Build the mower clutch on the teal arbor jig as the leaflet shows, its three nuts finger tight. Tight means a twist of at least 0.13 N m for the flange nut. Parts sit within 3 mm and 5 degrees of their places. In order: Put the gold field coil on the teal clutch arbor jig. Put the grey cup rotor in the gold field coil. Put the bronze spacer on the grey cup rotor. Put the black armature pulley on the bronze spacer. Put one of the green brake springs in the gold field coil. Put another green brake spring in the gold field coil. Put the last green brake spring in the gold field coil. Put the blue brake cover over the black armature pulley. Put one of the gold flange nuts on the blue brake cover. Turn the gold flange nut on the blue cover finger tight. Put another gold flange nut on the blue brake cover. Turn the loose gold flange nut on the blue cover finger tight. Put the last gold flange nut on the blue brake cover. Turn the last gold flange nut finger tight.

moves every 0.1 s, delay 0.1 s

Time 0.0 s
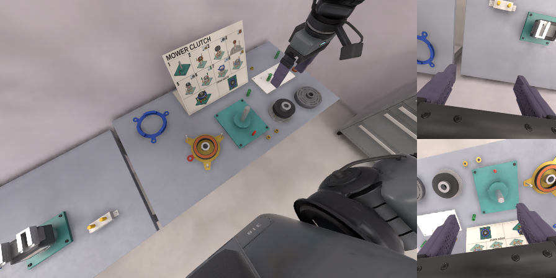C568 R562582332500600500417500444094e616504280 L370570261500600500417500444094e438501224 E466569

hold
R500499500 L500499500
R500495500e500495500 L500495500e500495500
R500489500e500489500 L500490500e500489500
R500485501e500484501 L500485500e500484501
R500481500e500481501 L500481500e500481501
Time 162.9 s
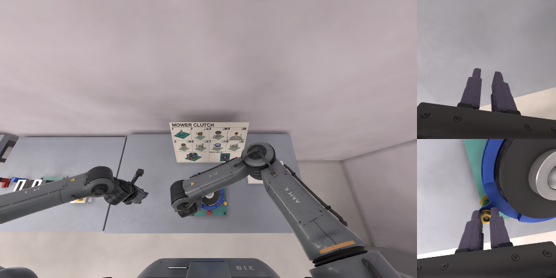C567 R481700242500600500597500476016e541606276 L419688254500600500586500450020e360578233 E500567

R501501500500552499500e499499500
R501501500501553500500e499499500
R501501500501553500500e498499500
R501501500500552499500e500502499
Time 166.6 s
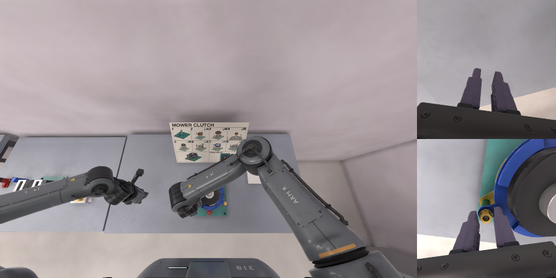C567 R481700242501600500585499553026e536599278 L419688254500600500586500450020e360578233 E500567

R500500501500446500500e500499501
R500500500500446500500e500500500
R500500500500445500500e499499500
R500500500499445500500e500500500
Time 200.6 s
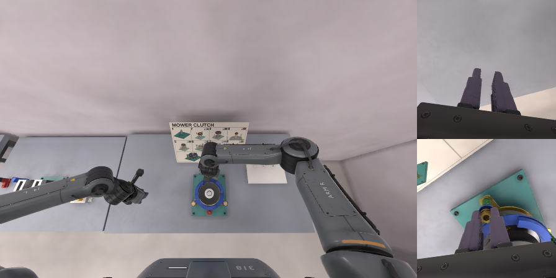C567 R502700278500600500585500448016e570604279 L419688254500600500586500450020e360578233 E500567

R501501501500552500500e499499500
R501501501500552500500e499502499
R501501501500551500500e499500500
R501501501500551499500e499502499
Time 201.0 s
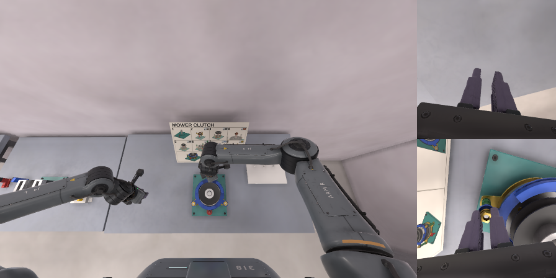C567 R502700278500600500523500403016e571604279 L419688254500600500586500450020e360578233 E500567

R501501501500552499500e498500500
R501501501501552500500e499499501
R501501501501552500500e499498501
R501501501500551500500e500502499
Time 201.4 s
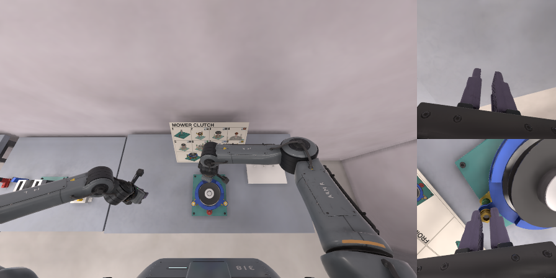C567 R502700279500600500456500410016e570604279 L419688254500600500586500450020e360577233 E500567

R501501500500546500500e499499501
R501501500500538500500
R501501500500523500500
hold
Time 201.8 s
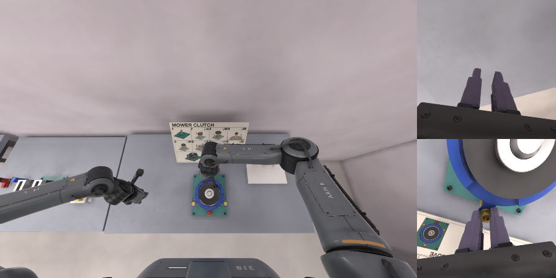C567 R502700279500600500410500456016e571605279 L419688254500600500586500450020e360577233 E500567

hold
hold
R501501500500500500510
hold
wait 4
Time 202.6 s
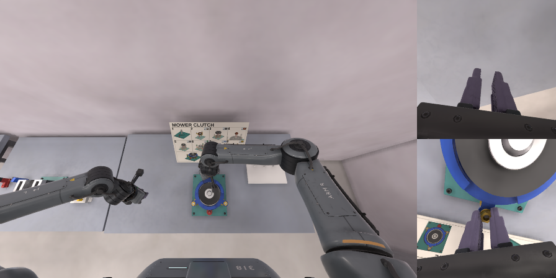C567 R502700279500600500410500457016e571605279 L419688254500600500586500450020e360577233 E500567

hold
hold
R499500500500489500500
R499499500500471500500e495489506
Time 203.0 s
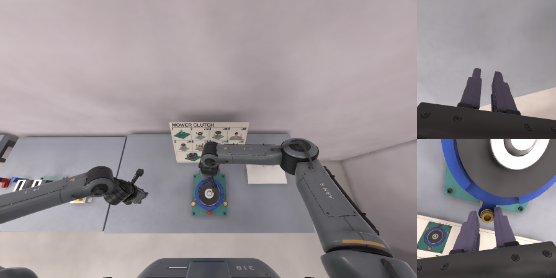C567 R502700279500600500413500451026e571605279 L419688254500600500586500450020e360577233 E500567

R499499500500457500500
R500499500500450500500
R501500500500447500500e493483508
R500500500500446500500
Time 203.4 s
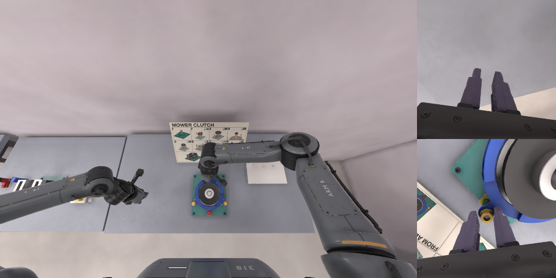C567 R502700279500600500467500406026e568598282 L419688254500600500586500450020e360577233 E500567

R499500500500445500500
R500500499500445500500e490481507
R500499500500446500500
R500499501500446500500
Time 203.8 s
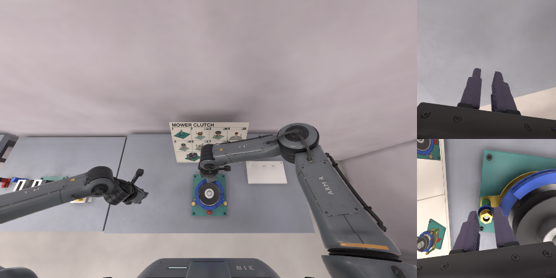C567 R502700279500600500548500412026e564590285 L419688254500600500586500450020e360577233 E500567

R500500500500446500500
R500500500500446500500e486482504
R500500500500445500500e487485503
R500500500500445500500e494490502
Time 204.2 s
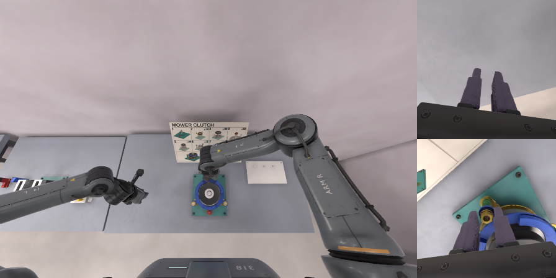C567 R502700279500600500594500466026e560585287 L419688254500600500586500450020e360578233 E500567

R501500499500446500500e499497501
R501500500500446500500e500500500
R500500501500445500500e500500500
R500500501500445500500e500503499
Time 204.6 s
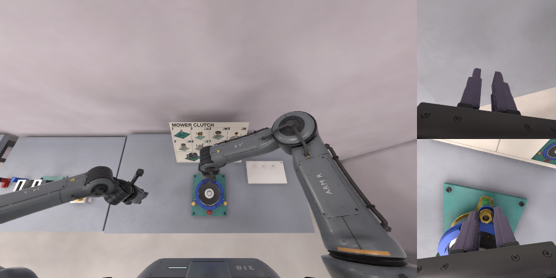C567 R502700279500600500583500556026e558582287 L419688254500600500586500450020e360577233 E500567

R500500500500446500500e499500500
R500500500500446500500e497499500
R500500500500446500500e500501500
R500500500500446500500e503502500
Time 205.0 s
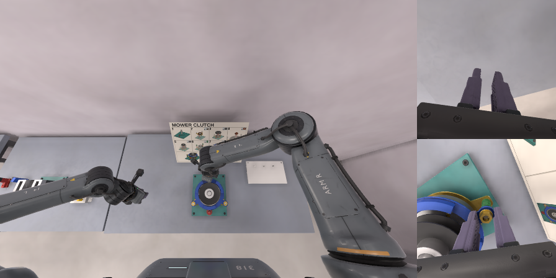C567 R502700279500600500514500599026e558582287 L419688254500600500586500450020e360578233 E500567

R500500500500445500500e503501500
R500500500500445500500e499499500
R500500500500449500500e499499500
R500500500500454500500e498499500
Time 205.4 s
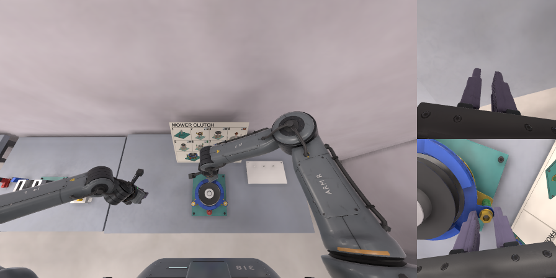C567 R502700279500600500445500584026e558582287 L419688254500600500586500450020e360577233 E500567

R500500500500467500474
hold
hold
R500500500500502499500
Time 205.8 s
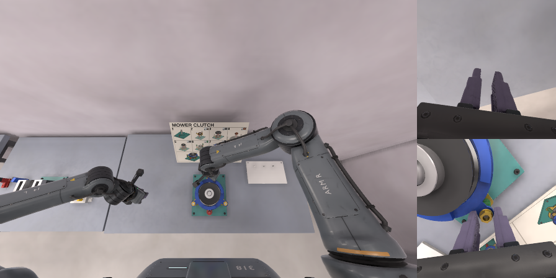C567 R502700279500600500418500557026e557581287 L419688254500600500586500450020e360578233 E500567

R500500500500511500500
R500500499500526500500
R501500500500539500500
R500500500500547500500
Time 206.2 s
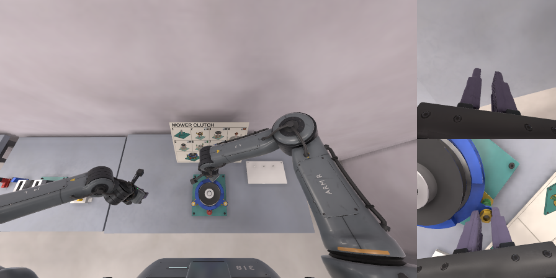C567 R502700279500600500443500582016e560585287 L419688254500600500586500450020e360578233 E500567

R500500500500551500500
R500500500500552500500
R500500500500553500500
R500500501500553500500
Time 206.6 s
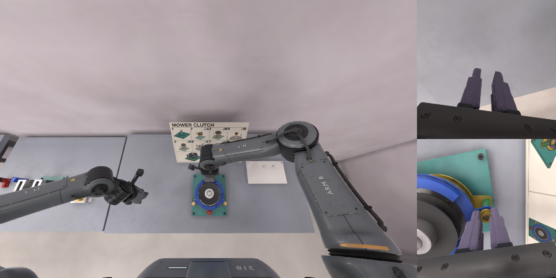C567 R502700278501600500519500598016e565593284 L419688254500600500586500450020e360578233 E500567

R500500501500553500500
R500500501501552500500
R500500501501552500500
R500500501500553500500
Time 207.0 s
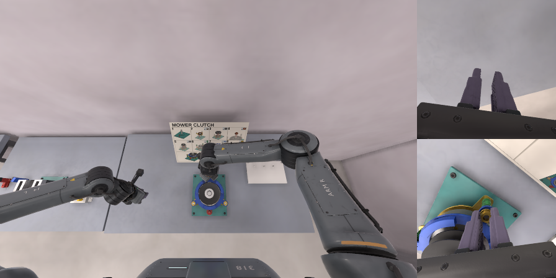C567 R502700278500600500584500555016e569600281 L419688254500600500586500450020e360578233 E500567

R500500501500553500500
R500500501501553500500e503508496
R500500501501553500500e500502499
R500500501500553500500e499498501
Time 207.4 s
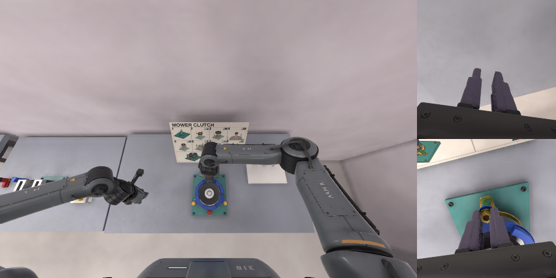C567 R502700278500600500597500477016e570605279 L419688254500600500586500450020e360577233 E500567

R500500501500553500500e499500500
R501500501501552499500e499499501
R501500501500552500500e500500500
R501500501500553500500e499498501
